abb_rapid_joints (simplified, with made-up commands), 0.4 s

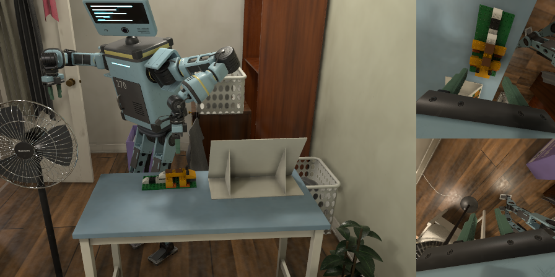R joints 96 72 -75 127 94 -98 -50, 350 -331 313, 0 0 -100, -97 -25 0, 41. L joints 66 120 -89 141 77 -57 -14, 152 474 185, 0 0 -100, -63 -78 0, 78. Torso joints 499. Base. Camera 1109 1607 828, -66 -65 -38, -70 71 0
T_ROB_R: MoveAbsJ [96.2,72.4,-75.5,126.9,93.8,-98.1,-50.1], v10, fine, tool0;
T_ROB_R: g_MoveTo 40.6;
T_ROB_L: MoveAbsJ [66.1,120.0,-88.6,140.8,76.6,-57.4,-14.2], v10, fine, tool0;
T_ROB_L: g_MoveTo 77.9;
Set_torso [498.7];
Set_base [0.0,0.0,0.0];

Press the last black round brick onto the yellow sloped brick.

T_ROB_R: MoveAbsJ [96.0,72.4,-75.6,126.8,93.7,-97.9,-50.2], v10, fine, tool0;
T_ROB_L: MoveAbsJ [67.1,118.6,-89.6,141.2,75.2,-58.3,-12.2], v20, fine, tool0;
T_ROB_L: g_MoveTo 109.7;
Set_torso [499.6];
